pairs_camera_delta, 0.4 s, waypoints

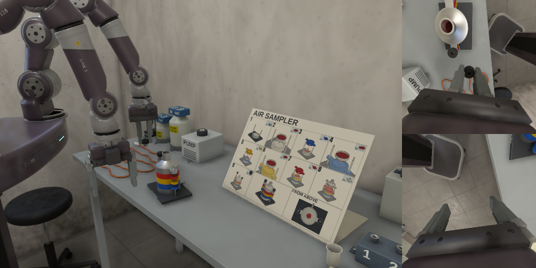R -229 137 805, 4 95 31, 88 -18 44, 92. L -196 19 1068, 2 95 32, -95 11 -27, 24. Base. Camera 523, -3 -95 -31

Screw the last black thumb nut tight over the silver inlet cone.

R: position x=+0 y=+0 z=+0 rotation rx=+0.0 ry=+0.0 rz=+0.1 | L: position x=+82 y=+13 z=-82 rotation rx=-1.2 ry=-23.0 rz=-8.1 grip=-5 | base forward=+0 left=+0 turn_left=+0.0
